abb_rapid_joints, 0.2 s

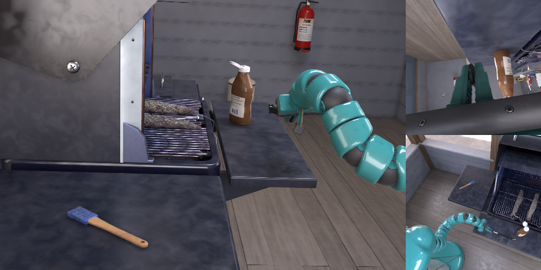R joints 21 4 -22 34 -86 -28 14, 425 -524 113, -1 -78 -62, 100 5 -8, 7. Torso joints 774. Camera 775 859 543, -7 -94 -33, -100 5 6
MoveAbsJ [20.6,4.3,-21.6,34.2,-85.8,-28.2,14.5], vmax, fine, tool0;
g_MoveTo 6.7;
Set_torso [773.8];

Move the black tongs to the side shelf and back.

MoveAbsJ [31.4,4.8,-22.7,32.8,-80.8,-26.7,14.8], vmax, fine, tool0;
g_MoveTo 6.5;
